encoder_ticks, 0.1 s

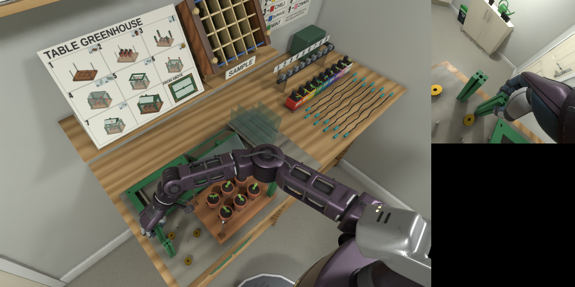R joints 84 -3 -94 62 106 -52 -34, 493 205 116, 0 0 -100, -3 100 0, 17, tips 13 23 104, 20 53 105, 6 53 105, -8 34 53, -17 33 48. Torso joints 699. Base. Camera 173 251 926, 46 -40 -80, -64 -77 2
3000,2010,979,2752,3253,1462,1662,17,13,23,104,20,53,105,6,53,105,-8,34,53,-17,33,48,699,0,0,2048

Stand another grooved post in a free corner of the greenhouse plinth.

3019,2013,989,2762,3257,1447,1675,3,14,38,100,19,44,103,5,45,102,-8,34,51,-17,33,47,699,0,0,2048
